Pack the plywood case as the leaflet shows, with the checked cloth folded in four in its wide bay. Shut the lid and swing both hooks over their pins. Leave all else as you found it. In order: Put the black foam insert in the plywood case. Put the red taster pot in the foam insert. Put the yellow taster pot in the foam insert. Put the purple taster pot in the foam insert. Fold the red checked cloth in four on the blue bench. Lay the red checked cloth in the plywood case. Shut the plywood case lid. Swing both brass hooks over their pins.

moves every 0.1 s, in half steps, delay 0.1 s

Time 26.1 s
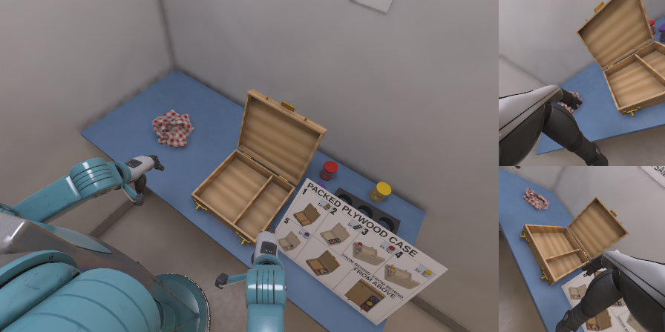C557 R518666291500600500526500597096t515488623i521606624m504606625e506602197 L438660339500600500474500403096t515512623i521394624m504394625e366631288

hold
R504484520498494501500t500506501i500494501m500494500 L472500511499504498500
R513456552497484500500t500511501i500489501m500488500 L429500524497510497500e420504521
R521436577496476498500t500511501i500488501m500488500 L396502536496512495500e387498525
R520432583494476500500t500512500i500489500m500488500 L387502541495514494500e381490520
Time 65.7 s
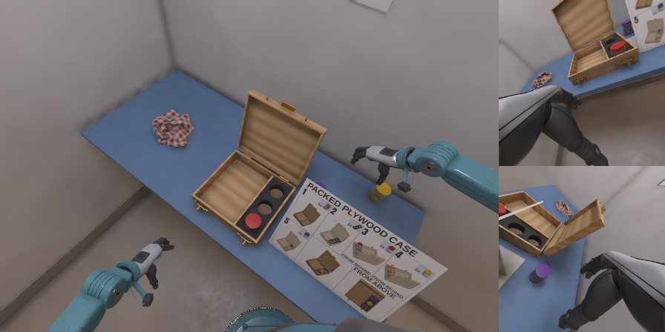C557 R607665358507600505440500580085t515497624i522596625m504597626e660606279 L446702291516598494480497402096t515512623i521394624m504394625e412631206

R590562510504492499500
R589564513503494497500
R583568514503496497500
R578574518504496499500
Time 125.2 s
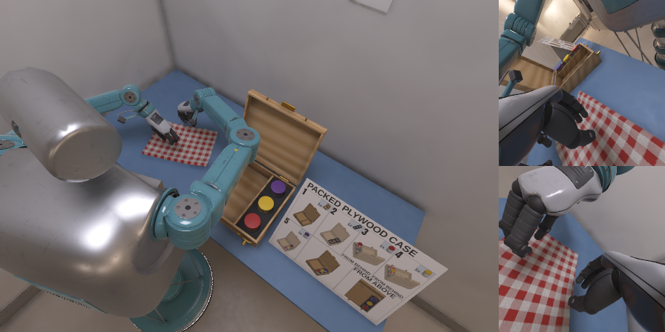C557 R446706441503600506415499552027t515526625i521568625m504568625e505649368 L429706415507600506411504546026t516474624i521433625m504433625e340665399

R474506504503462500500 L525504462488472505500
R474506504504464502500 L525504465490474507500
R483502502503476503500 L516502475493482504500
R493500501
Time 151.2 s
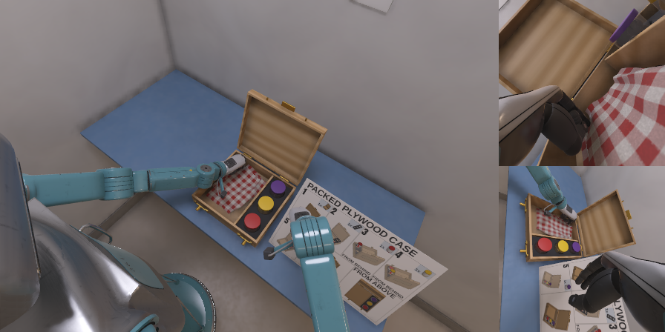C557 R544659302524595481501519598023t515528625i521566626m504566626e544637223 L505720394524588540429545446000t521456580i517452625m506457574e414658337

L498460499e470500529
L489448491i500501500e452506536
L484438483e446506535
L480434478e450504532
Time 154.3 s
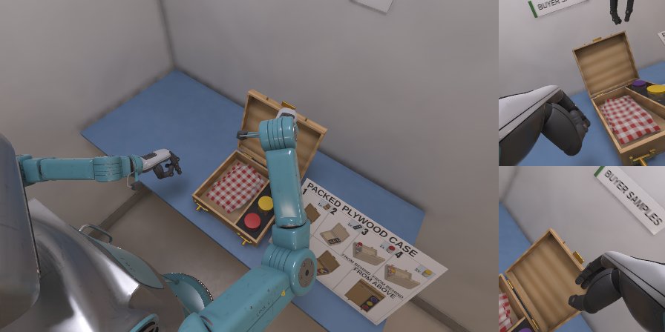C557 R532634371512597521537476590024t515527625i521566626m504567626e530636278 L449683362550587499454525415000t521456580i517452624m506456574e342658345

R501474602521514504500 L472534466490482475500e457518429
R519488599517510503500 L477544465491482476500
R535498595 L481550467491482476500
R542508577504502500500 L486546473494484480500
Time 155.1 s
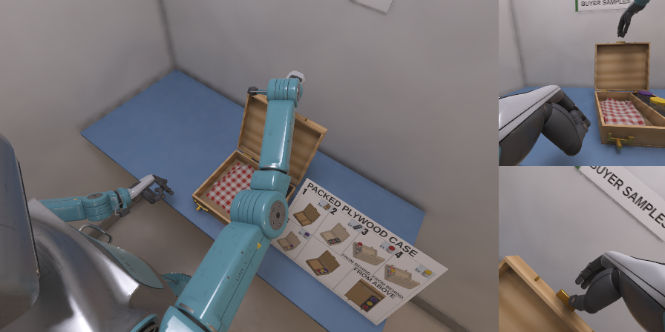C557 R541632405511594531546467583024t515527625i521566626m504567626e512615300 L442699350573568502481524405000t521456580i517452624m506456574e330666314

hold
L500500500500500500500
R503502499
hold
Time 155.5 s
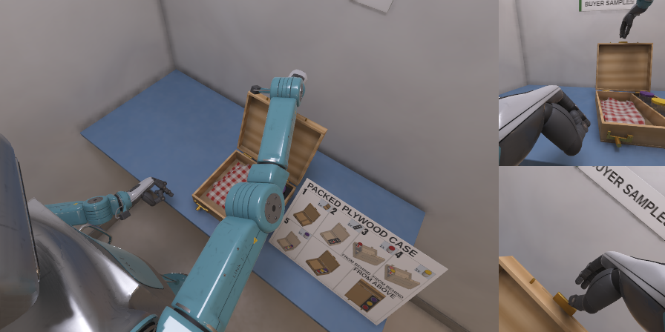C557 R542632406511594532546466582024t515527625i521566626m504567626e510611301 L442700350574567503483524405000t521456580i517452624m506456574e331667309

R501508498
R499522497
R498534496500502500500
R495538497
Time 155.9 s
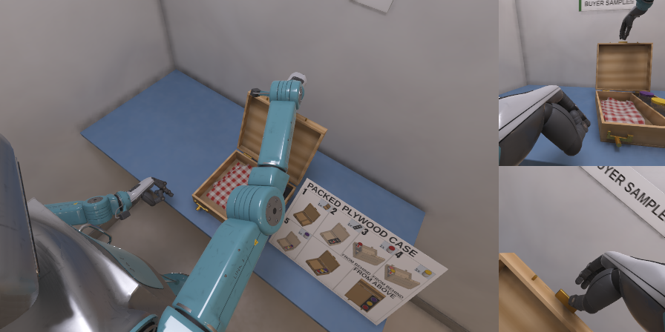C557 R542635405511594532546466582024t515527625i521566626m504567626e511613301 L442700350574567503482524405000t521456580i517452624m506456574e331667310

R497528498
R498514499
hold
hold
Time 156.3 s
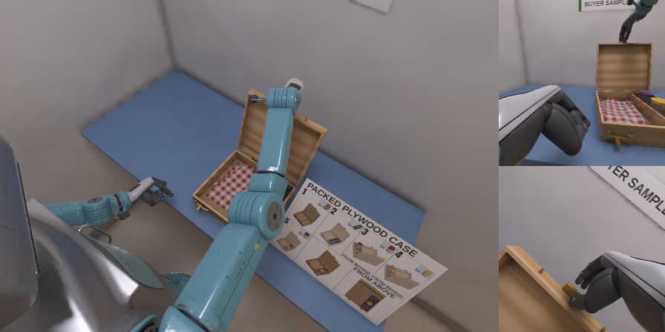C557 R542639405512594533546466582022t515530624i521566626m504567626e511617300 L442700350574567503482524405000t521456580i517452624m506456574e331667310

Rt500497500
Rt500504500i500493499m500494499
hold
Ri500494500m500495500
Rt500503500i500496500m500496500
Rt500497500i500496500m500496500
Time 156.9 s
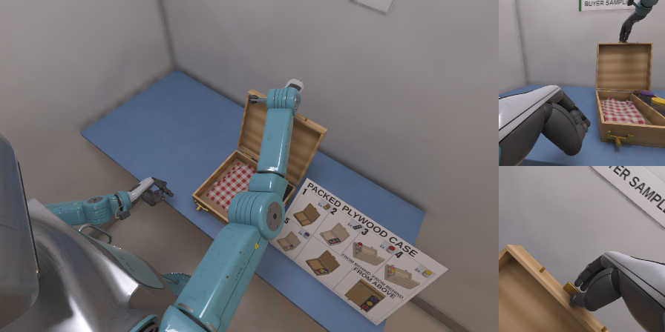C557 R542639405512594532546466582012t515534624i521559625m504561625e511618300 L442700350574567503482524405000t521456580i517452624m506456574e331667310

Ri500495500m500495500
Ri500495500m500495500
Ri500501500m500495500
Rm500495500
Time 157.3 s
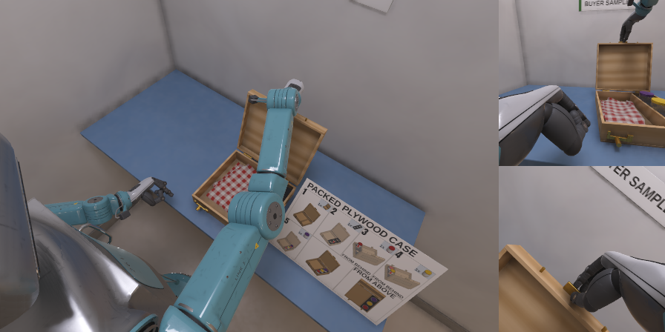C557 R542639405512594532546466582007t515533623i521555626m504556625e511617300 L442700350574567503482524405000t521456580i517452624m506456574e331667310

Rt500501500i500496498m500500499
Rt500507498i500491497m500499498
Rt501512496i499488496m500497497
Rt501513496
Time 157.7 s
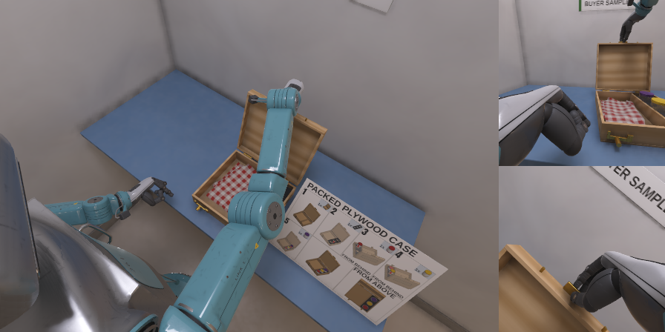C557 R542639405512594532546466582005t516534623i521555625m504553625e511618300 L442700350574567503482524405000t521456580i517452624m506456574e331667310

hold
Rt501511497i500489496
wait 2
R487496480504500498500e529536476
R470494461507500497500
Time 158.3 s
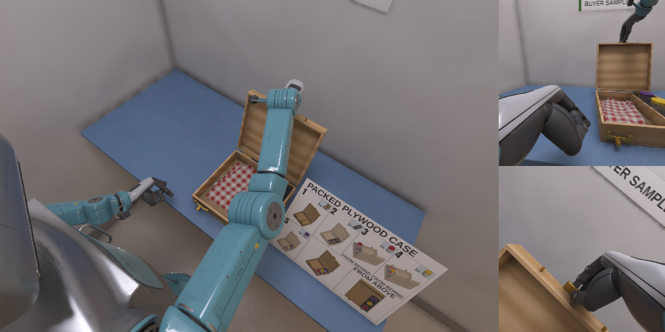C557 R542639405512594532546466582003t516535623i522554626m504553624e511617300 L442700350574567503482524405000t521456580i517452624m506456574e331667310

R462494448508498495500
R453498438508500495500
R445502426510500495500
R438506417510500495500
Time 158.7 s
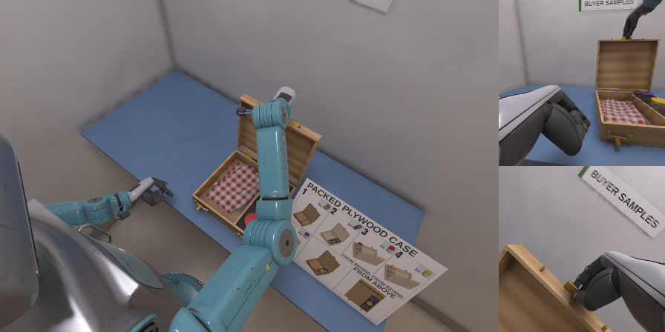C557 R533637393515591538545459579002t516537623i522554626m504553624e519631290 L442700350574567503482524405000t521456580i517452624m506456574e331667310

R436512413511500493500
R438520414511500493500
R438528417511500493500e506560438
R440536418510502495500e501556437
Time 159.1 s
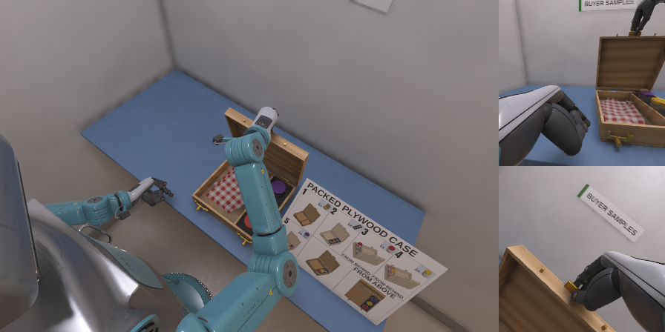C557 R520639375520586547542449575001t516537623i522553625m504553624e523647277 L442700350574567503482524405000t521456580i517452624m506456574e331667310

R442542419510502495500
R444550423511502493500
R446556427511500493500i498489496m500498500
R450564429511500493500
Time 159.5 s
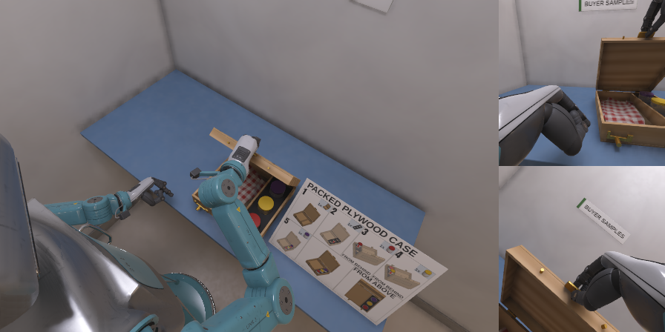C557 R508647359525580555540440569001t516536623i522553625m504552623e521659264 L442700350574567503482524405000t521456580i517452624m506456574e331667310

R452570433511502493500e476546417
R455576437513502494500e475540414
R459582441514502492500t500512496i499491496m500499500e472534412
R463586446512502491500
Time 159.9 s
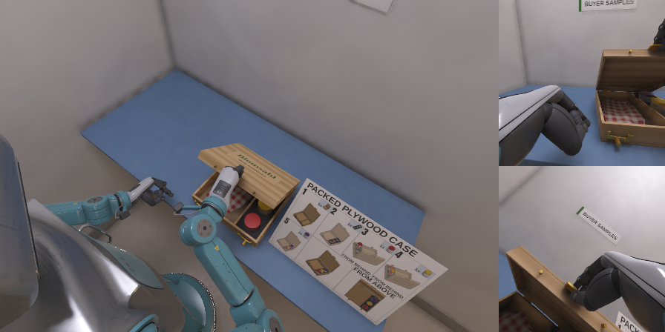C557 R498661345528573562538432563002t516535624i521551625m504552624e517669247 L442700350574567503482524405000t521456580i517452624m506456574e331667310

R467590454512502491500
R471596459512500491500
R475600461511500493500e475510445
R479590469510500495500e480506464
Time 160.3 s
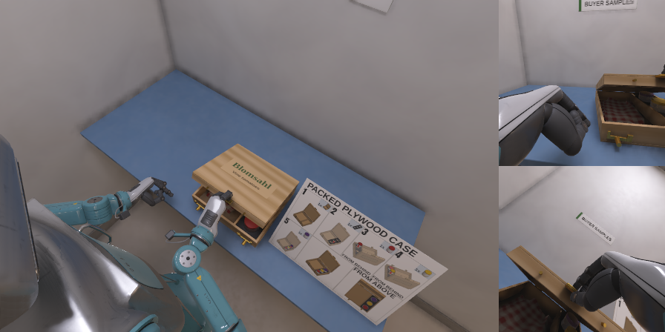C557 R491679335533565569534424555003t515534624i521551625m504552624e510674230 L442700350574567503482524405000t521456580i517452624m506456574e331667310

R487574480510500495500e482506480
R491562485508500495500t501515495i499494497m501500500e485504491
R493554489505500496500
R495542492504500498500
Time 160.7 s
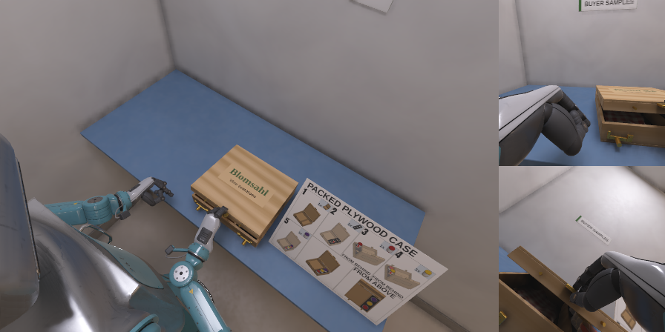C557 R488694331536558573531419550004t515532624i520550624m504552624e506675224 L442700350574567503482524405000t521456580i517452624m506456574e331667310

R496532495503500499500
R498526496
R497526498502500501500i500495498m499500501
R498520499
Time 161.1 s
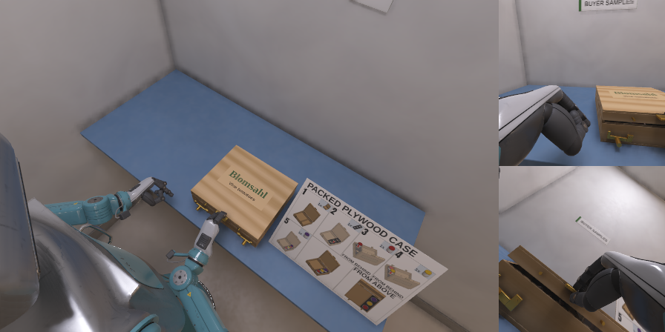C557 R487700330537556575530417547005t515532624i520550624m505553624e504676224 L442700350574567503482524405000t521456580i517452624m506456574e331667310

hold
R500502500
Rt502517494
Rm500498500
Rt501508498i500498499m500499500
R502502501500500500500t500499500i500499500m500499500
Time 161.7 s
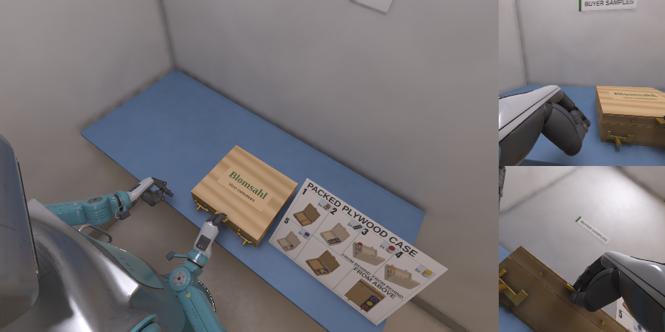C557 R487702330537555575530417547005t515532624i520551624m504554625e503676225 L442700350574567503482524405000t521456580i517452624m506456574e331667310

Rt500498500i500501500m500501500
Rt500498500i500501500m500502500
Rt500498500i500502500m500503500
Rt500497500i500503500m500504500
Rt500496500i500512500m500511501
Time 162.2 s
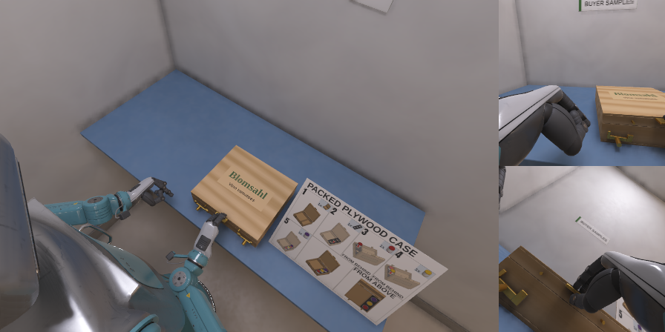C557 R487702330537555575530417546010t515530624i521553625m504555624e503676225 L442700350574567503482524405000t521456580i517452624m506456574e331667310

Rt500498500i500514500m500513501
Rt501500500i500510501m500514502
Ri500503501m500503501
Rt500501500m500498500
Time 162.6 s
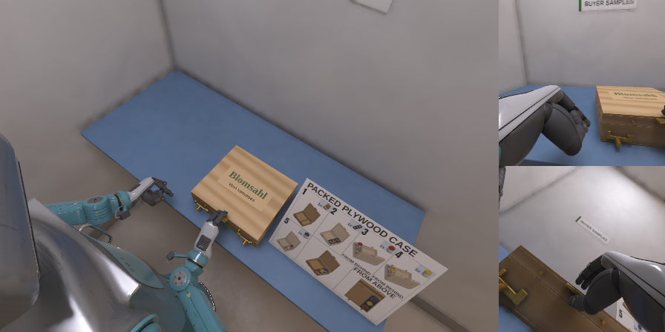C557 R487702330537555575530417547025t515527624i521566625m504568625e503676225 L442700350574567503482524405000t521456580i517452624m506456574e331667310

Rt500501500
R494498491
R483494478m500499500
R473490464
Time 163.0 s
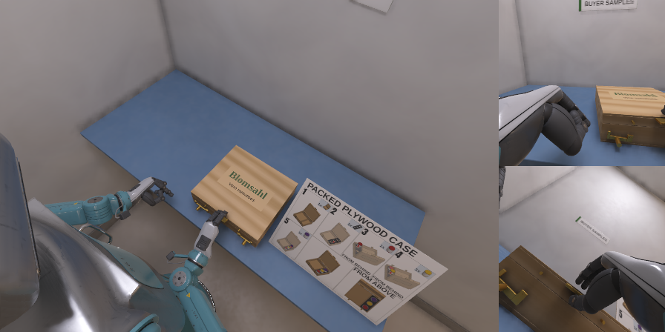C557 R487702329537555575530417547023t515528624i521566626m504566625e503676224 L442700350574567503482524405000t521456580i517452624m506456574e331667310

R466486456
R474490463
hold
hold
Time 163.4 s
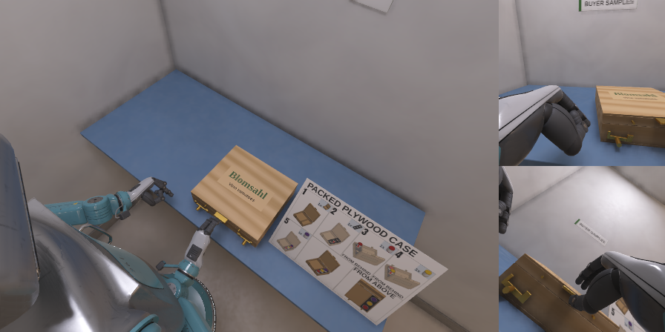C557 R481700321537555575530417547023t515528624i521566626m504565625e501676218 L442700350574567503482524405000t521456580i517452624m506456574e331667310

R500500500
hold
R512504491499502509500 L504504498
R535514482499504525500 L511514497
